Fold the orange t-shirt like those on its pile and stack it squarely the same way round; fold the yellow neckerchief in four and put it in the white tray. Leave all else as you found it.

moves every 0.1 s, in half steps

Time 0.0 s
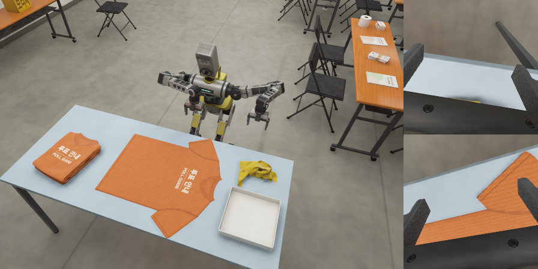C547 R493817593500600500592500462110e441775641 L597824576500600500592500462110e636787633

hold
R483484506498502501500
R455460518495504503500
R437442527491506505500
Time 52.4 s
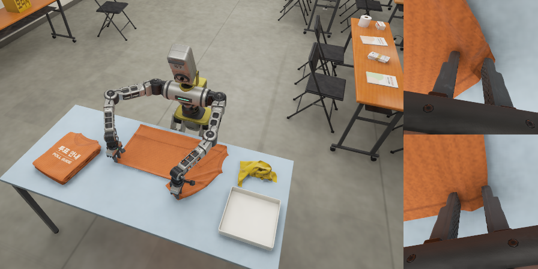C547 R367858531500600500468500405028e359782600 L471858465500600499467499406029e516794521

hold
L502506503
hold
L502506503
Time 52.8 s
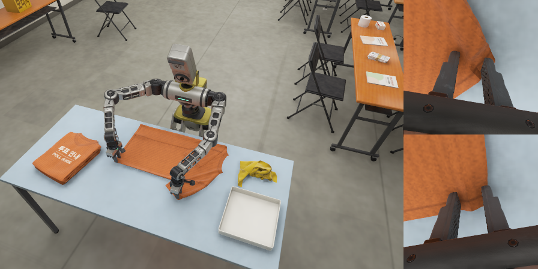C547 R367858531500600500468500405027e358782600 L471858465500600499467499406029e517794520

R500504504
R500504504500500500497 L502506503502500499495
hold
R501504502 L502506503
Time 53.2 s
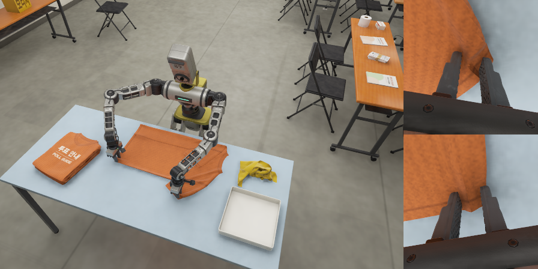C547 R367858532500600499468499405025e358782601 L471858465500600499467499406024e517794520

hold
hold
R501504502
R502504503500500500495 L502506503502500499497
hold
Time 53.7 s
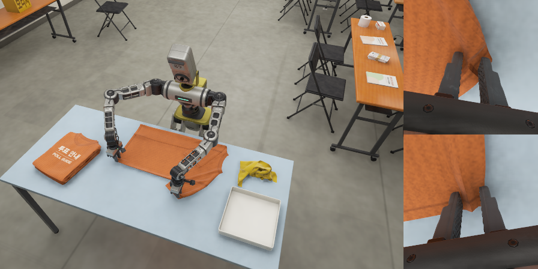C547 R367858532500600499468499405020e358782601 L471858466500600499467499406021e518794520

R499504503 L502506503
hold
hold
R499504503 L502506503
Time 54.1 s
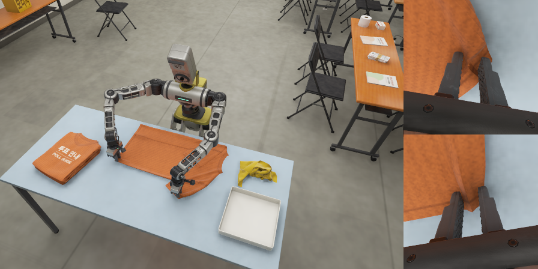C547 R367858532500600499468499405020e358782601 L471858466500600499467499406021e518794520

R500504504503500501497 L502506503500500500496
L502506503
hold
hold
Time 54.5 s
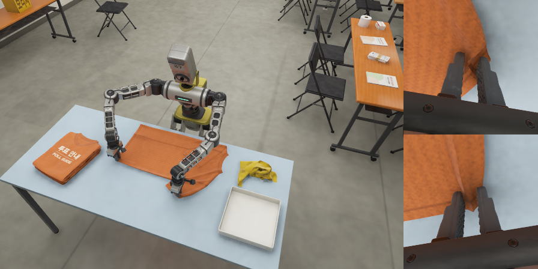C547 R367858533500600500468500405017e358782601 L471858466500600499467499406017e519794520

R501504502
Re498492501 L502506503
R500504504500500500496 L502506503502500499496
L502506503
L502506503e502496499
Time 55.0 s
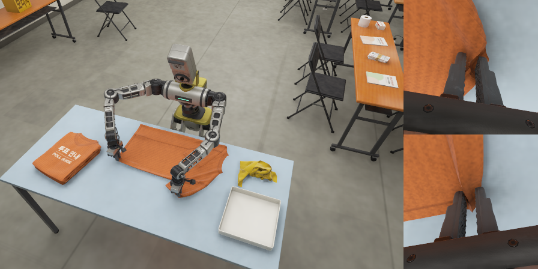C547 R367858533499600500468499405013e358781601 L471858467500600499467499406013e520794520

Le502494499
R499504503
R500504504
R501504506502500499494 L503506505502500499493
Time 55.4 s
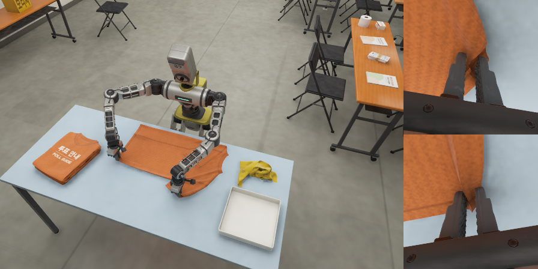C547 R367858533500600499468499405013e358781601 L471858467500600499467499406013e520793520

R503504510502500499494 L505506511502500499493
R503504510
R501504506500500500495 L503506505
hold
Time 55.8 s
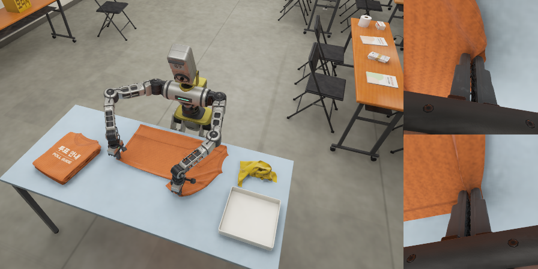C547 R368858535500600500468499405003e357781603 L472858468500600499467499406004e522793519

hold
hold
hold
R499496503498500501500 L504484507498500501500
R500488504496500500500 L506460510496500500500
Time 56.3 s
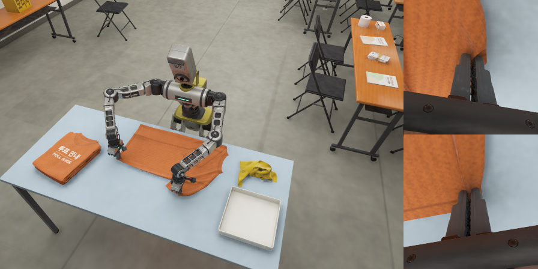C547 R368858535499600498468498405003e357781603 L472856469499600498467498406004e524792519

R500482504494500501500 L506442510494498501495
R500480504494500501500 L503442510494500501500
R503482505492500502500 L508446516495500503500
R504484507492502502500 L510448524495500503500
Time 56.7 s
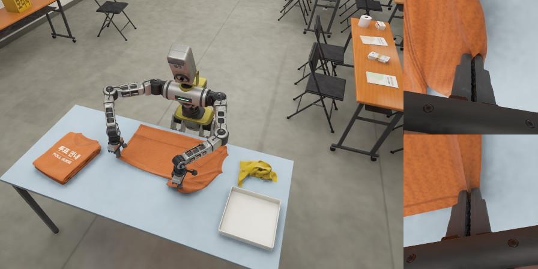C547 R368854536498600493468493406003e356779607 L474844472498600494467493406003e532787518

R503484510495500503500 L512450528493500504500
R503484510495500503500 L512452528494500501500e540472501
R503486510494500501500 L515456533494500501500
R504486514494500501500 L518458541494500501500
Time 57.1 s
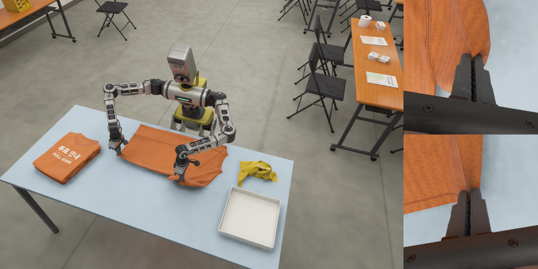C547 R369851538496599489467488406003e355779612 L477834479496599488467488406003e541782518

R505486516492500502500 L519460542495500503500
R507488515492500502500 L519460542495500503500
R507490515494500501500 L519466547495500503500
R506490517495500503500 L522472552494500501500
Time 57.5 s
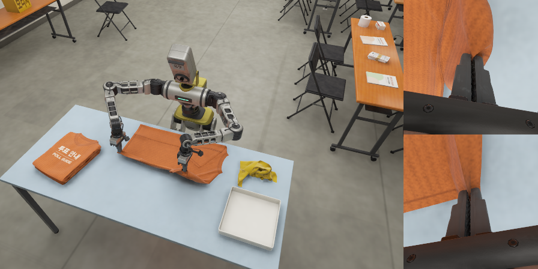C547 R370848542495599484468483407003e354778618 L481826489494598483467482407003e551779520

R504490518495500503500 L525474553494500501500
R506492517492500502500 L523474554494500501500e539482514
R507494519492500502500 L524480555495500503500
R508494521494500501500 L526486559495500503500
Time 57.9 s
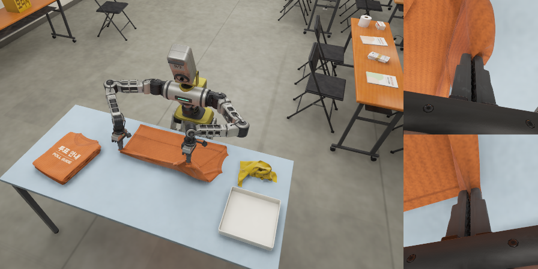C547 R372846546493597479468478408003e353779624 L486821501492597478468477408003e560776523

R507494519494500501500 L526490559494500501500
R506496517495500503500 L524490555494500501500
R505498511497500502500 L514494534
L505498511
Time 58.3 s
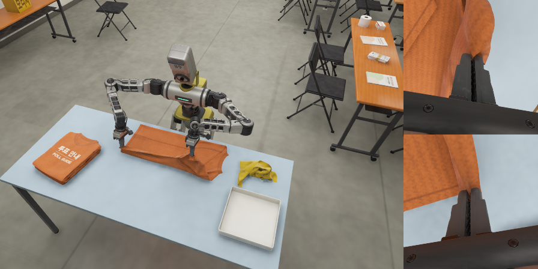C547 R373845549492597476468474409003e353780629 L490819510491596475468473409003e566775526

hold
hold
hold
hold
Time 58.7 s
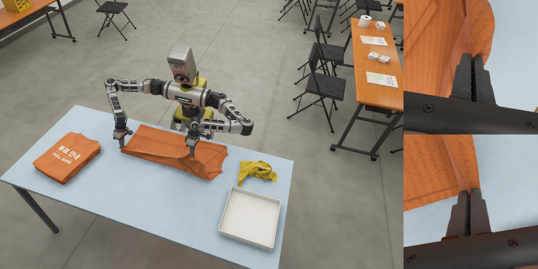C547 R373845549492597476468474409003e353780629 L490819510491597475468474409003e566775526

R498502501
R499502503
hold
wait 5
R499500498 B499500500
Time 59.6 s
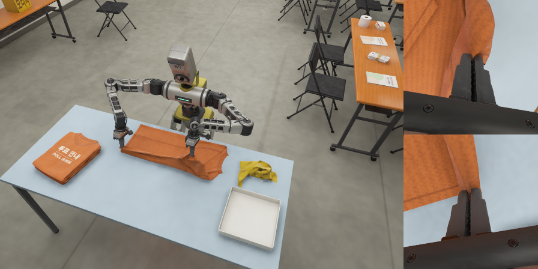C547 R373846549492597476468474409003e353780629 L490819510491597475468474409003e566775526

R498500497e501492497 L500500496 B498500500
R497500495 L499500494 B496500500
R497498490 L498500492 B495500500
R495500489 L495500489 B494500500
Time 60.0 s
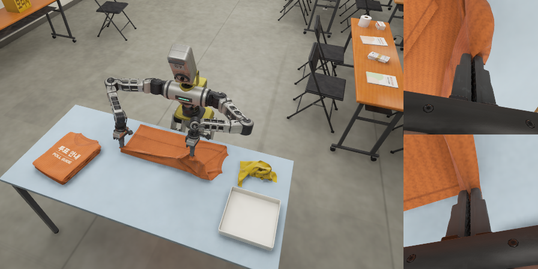C547 R373846549492597476468474409003e353779629 L490819510491597475468474409003e566775528

R496500486 L493500485 B493500500
R494500483 L494500483 B491500500
R493500481498500501500 L494498483 B490500500
R493500481 L493498481 B489500500
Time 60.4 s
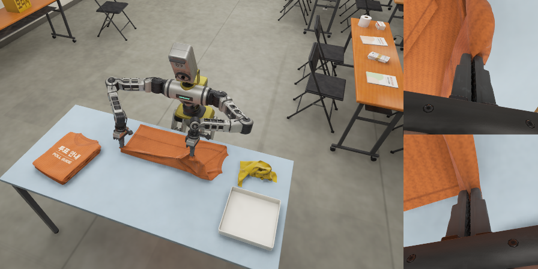C547 R373846549492597476468474409003e355778630 L490819510491597476468474409003e566776530

R491500477 L491500477 B488500500
R490500476 L492500475 B487500500
R492498475 L492500475 B486500500
R491498473 L491500473 B485500500
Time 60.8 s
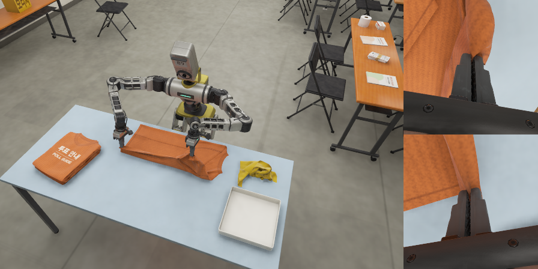C547 R373846549492597475468474409003e357778630 L490819510491597476468474409003e565776534

R490500471 L490500471 B485500501
R489500470 L489500470 B484500501
R489500470 L489500470 B484500500
R489500470 L490500468 B483500500
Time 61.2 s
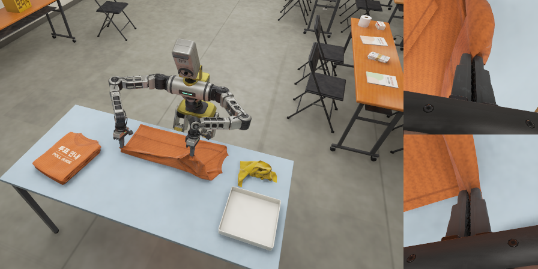C547 R373846549492597475469474409003e360778631 L490819510492597476468474409003e564776539

R489500470 L489500470e482494494 B483500500
R489500467 L489500470e482494494 B483500500
R487500468 L490498468e482498494 B483500500
R489500470 L489500467e480500494 B483500500
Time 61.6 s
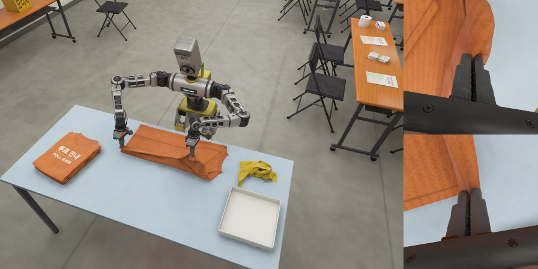C547 R373846549492597475469474409003e364777632 L490819510492597476468474409003e563776545

R489500470 L489500470e484498496 B484500500
R489498470 L490500471 B484500500
R490500471 L490500471 B484500500
R492498472 L490498471 B485500500
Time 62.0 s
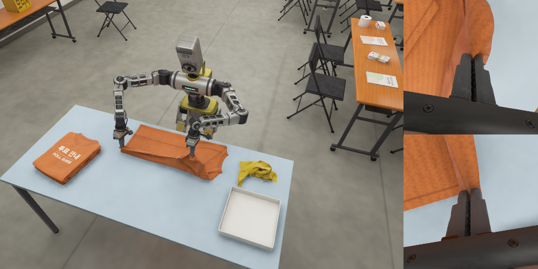C547 R373846549492597475469474409003e368778633 L490819510491597476468474409003e561775551

R491500473 L491498473 B486500500
R490502476 L492500475 B487500501
R491500477 L491500477 B488500501
R492498479 L492500479 B489500500
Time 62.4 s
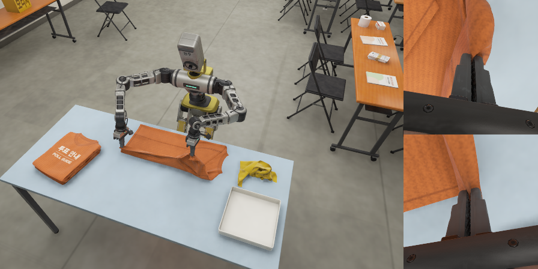C547 R373846549492597475469474409003e372778633 L490819510491597476468474409003e559776555

R493500481 L493500481 B489500500
R494500483 L495500484 B491500500
R496500486 L496500486 B492500500
R497500488 L494500487 B494500500
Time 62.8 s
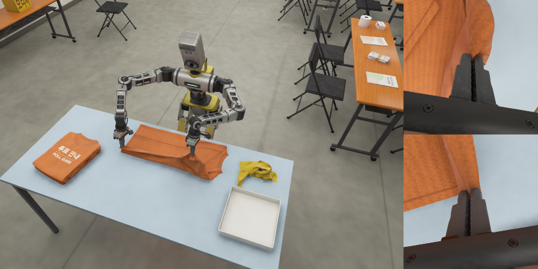C547 R373845549492597475469474409003e375779634 L490819510491597475468474409003e558776558

R495500491 L497500490 B495500500
R496500493 L499500494 B496500500
L500500496
R501500497
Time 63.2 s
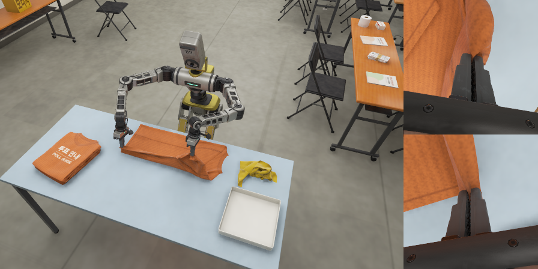C547 R373846549492597475469474409003e376779634 L491819510491597475468474409003e557776560

hold
hold
hold
R500500500
hold
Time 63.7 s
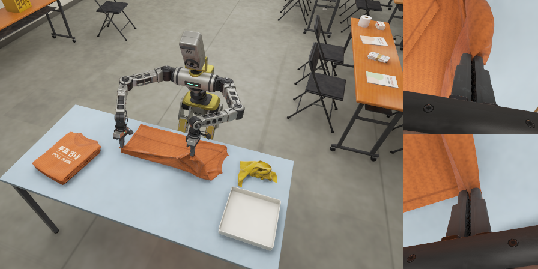C547 R373846549492597475469474409003e376779634 L490819510491597475468474409003e557776560

R500500504498500501500 L508502516498500501500
R503500512495500503500 L516504537497500502500
R504498518492500502500 L522504552494500501500
R504498518494500501500 L522502555494500501500
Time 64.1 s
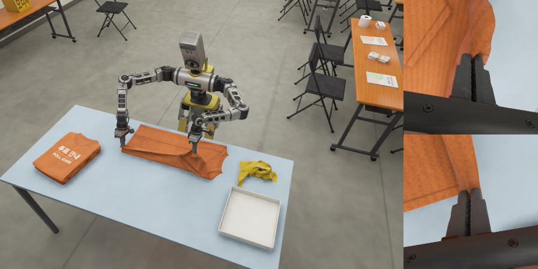C547 R374845552490595472469470410003e374779637 L494820519490595472469470410003e564776561

R505500516494500501500 L518506550495500503500
R506502513 L518512541497500502500
R505504511496500500500 L516514535497500502500
R503504510494500501500 L516516535496500500500
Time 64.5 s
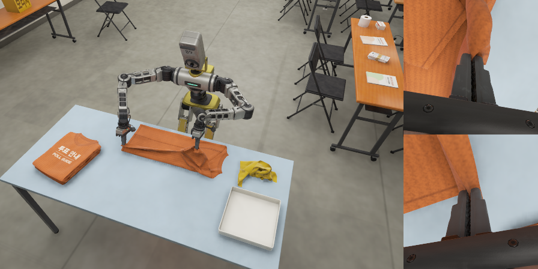C547 R375846554490594468469467411003e372779642 L497822527489594468469467411003e572778563

R503504512 L515516536496500500500
R503504512497500502500 L515516536497500502500
R505506511495500503500 L517520536497500502500e526500512
R506510513493500504500 L519530540494500501500e529506513
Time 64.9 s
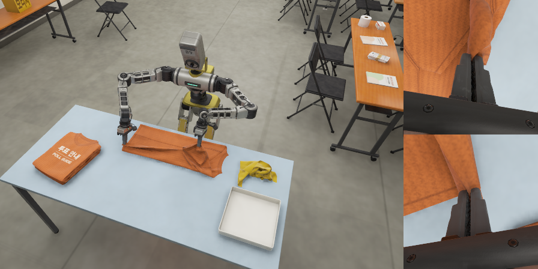C547 R376847557488593465470463412003e371780645 L501827535488593465470463412003e578779566

R504510514494500501500 L518534541494500501500
R504510514494500501500 L519536542495500503500
R504514514494500501500 L516542537495500503500
R505512511492500502500 L513544532492500502500
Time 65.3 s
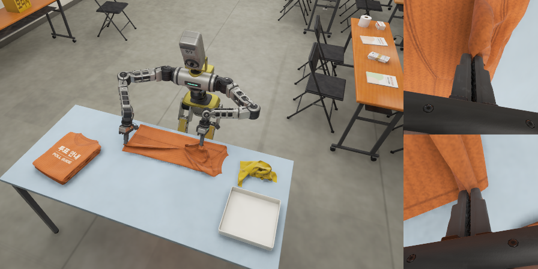C547 R377850560487591461470458414003e369780649 L504835543486591461470459414003e584783569

R503514510492500502500 L512548528494500501500
R502514508492500502500 L513548525494500501500
R501514506495500503500 L511548522494500501500
R503516505495500503500 L505550516492500502500
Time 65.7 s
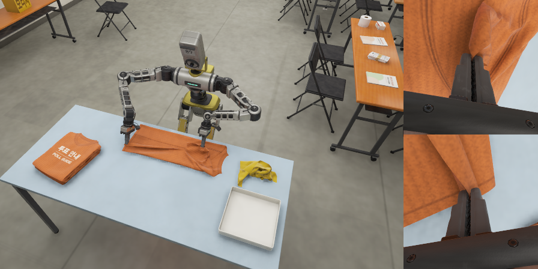C547 R377852562485589456471454416003e369782652 L506845549485589456471454416003e586788571

R502516503492500502500 L505552511493500504500
R499516503492500502500 L503552510495500503500
R499512503 L502538508496500500500
hold
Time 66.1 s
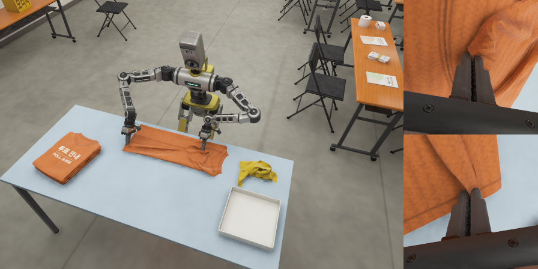C547 R377855562484587453472450418003e368783654 L507854550484587453472450418003e587794572

hold
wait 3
L502500499
R501500497 L501500497
L501500497
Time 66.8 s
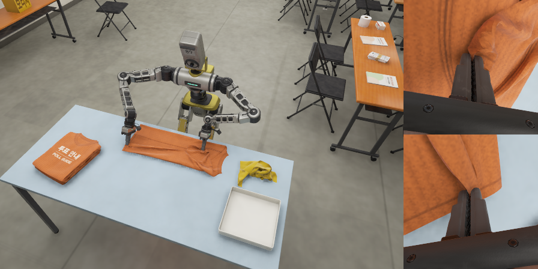C547 R377855562484587453472450418003e368783654 L507854550484587453472450418003e587794572

hold
L500500500498500501500
hold
hold
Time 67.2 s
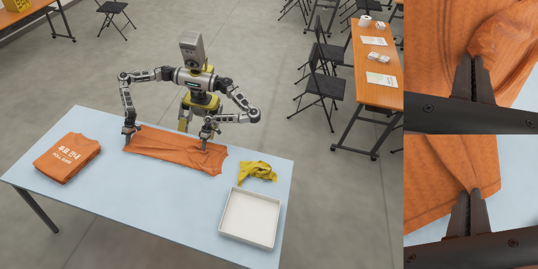C547 R377855562484587453472450418003e368783653 L507854550484586453472450418002e587794572

hold
R497494495 L489480490502500499500e489484490
R497488490503500498500 L481460481506500499500e479474485
R498484489506500499500 L477450477508500498500e481472484
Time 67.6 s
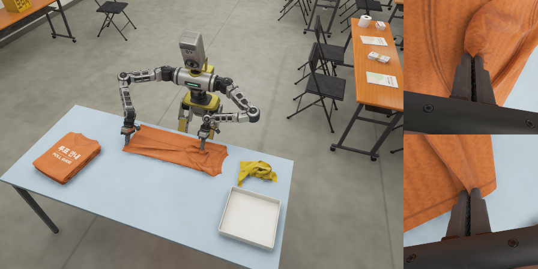C547 R377854561485588454471452417003e369783653 L504849547484588455471452417002e585791570

R499484491506500499500 L475452478506500499500e476474484
R498484489506500499500 L475452478503500498500
R497484488506500499500 L475454478505500497500
R497488488506502499500 L477460470508500498500
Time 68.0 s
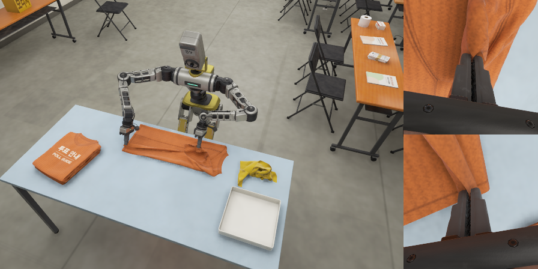C547 R377850558485590459471456415003e369781649 L499839543486590459471457415002e580786567

R496490486508500498500 L477466462508500498500
R493492485510500497500 L475470459508500498500
R493492485509500495500 L475470459508500498500
R493492485508500498500 L478472460508500498500
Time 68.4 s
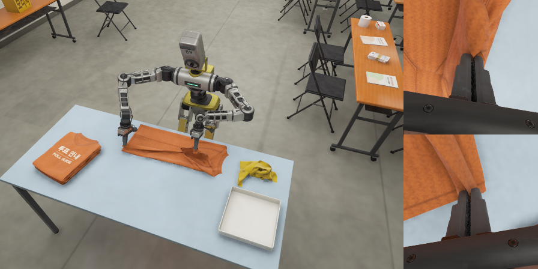C547 R375849555488593465470463412003e371780645 L494832534488593465470463412002e573783564

R495492484508500498500 L478472460508500498500
R495490484508500498500 L477472458508500498500
R493492485508500498500 L477472458508500498500
R493496485508500498500 L477484455507500496500
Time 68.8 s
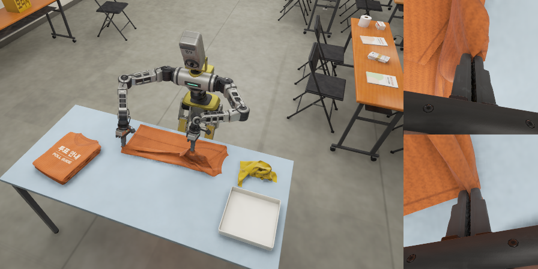C547 R374847552490595470469469410003e373780639 L489827525489595471469469410002e565780561

R496500486510500497500 L479496454507500496500
R496502486510500497500 L480504451508500498500
R494502487510500497500 L482504450508500498500
R494502487508500498500 L482504450508500498500
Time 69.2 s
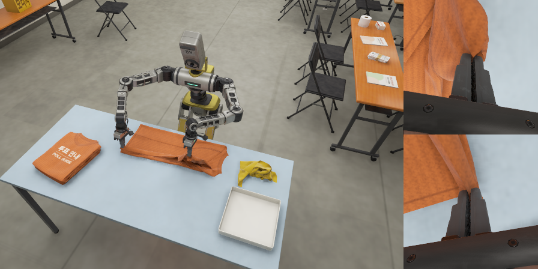C547 R373847549492597477468476408003e376780633 L485827514492597477468476408002e555780559

R495502484508500498500 L480502451508500498500
R493500485510500497500 L480502451508500498500
R494500487510500497500 L482502455507500496500
R498500492 L488502472
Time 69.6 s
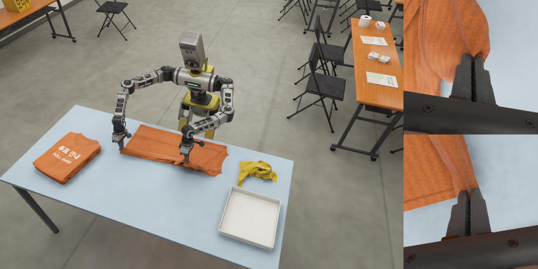C547 R372847546495598483468482407003e380781627 L481828505494598484468483407002e542780559

hold
L502498499500500500500
hold
hold
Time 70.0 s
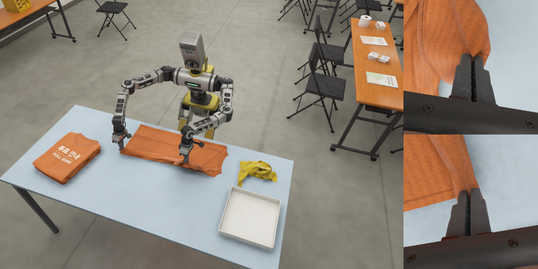C547 R372847546494598483468482407003e380781626 L481828504494598484468482407002e540780559

hold
hold
hold
L498500501
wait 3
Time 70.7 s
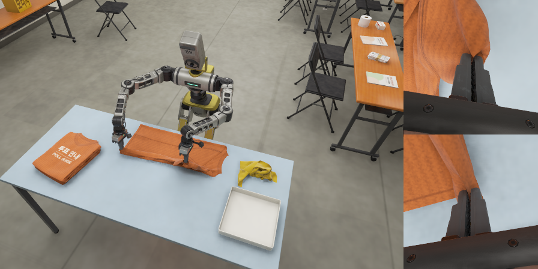C547 R372847546494598483468482407003e380781626 L481828504494598483468482407002e540780559

R498502492498500501500 L496490479492500502500e499488503
R493504485 L492480456483500506500
R494506483497500502500 L489476448479500508500
R494506483494500501500 L489480448477500509500
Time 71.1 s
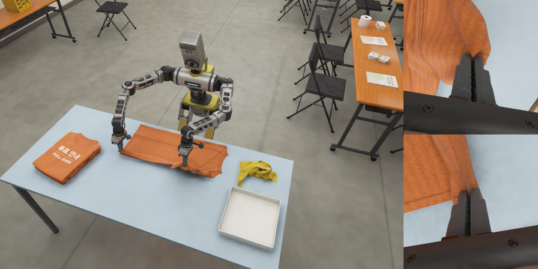C547 R371848543493598481468480407003e382782625 L479824496490596472469470410002e539778559

R493508481494500501500 L486494450477500509500
R494512483497500502500 L483512449476500507500
R494514483497500502500 L483524449476500507500
R493514485497500502500 L486524454479500508500
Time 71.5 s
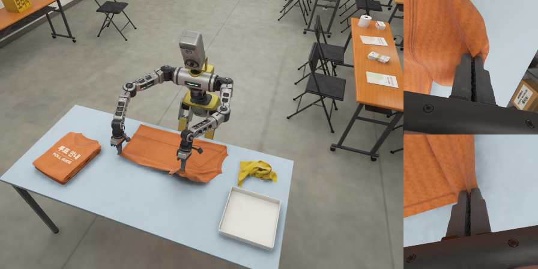C547 R370851539492597478468477408003e383784622 L476827485485589457471454416002e536780559

R497508490496500500500 L492514472487500506500
L495504489
hold
L500500500498500501500
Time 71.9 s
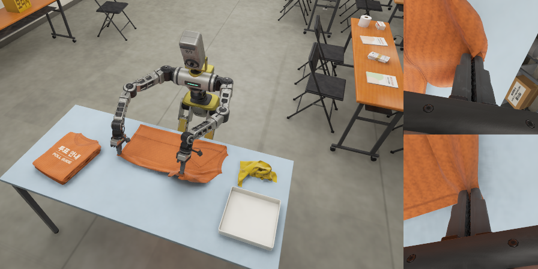C547 R370851539492597476468475408003e384785622 L475828482483587453471450418002e535782560

hold
hold
hold
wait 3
R501496506 L506498517
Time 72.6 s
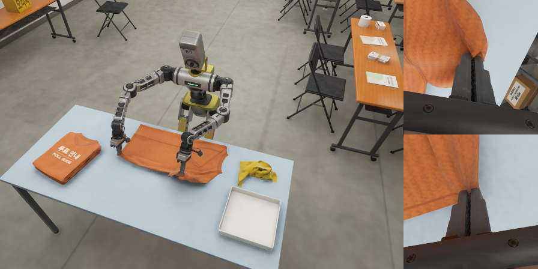C547 R370851539492597476468475408003e384785622 L476828483483587453472450418002e536782559

R505494511498500501500 L512496535502500499500
R504492514497500502500 L518494541
R504492514494500501500 L516496542503500498500e541488498
R504494514 L516498542
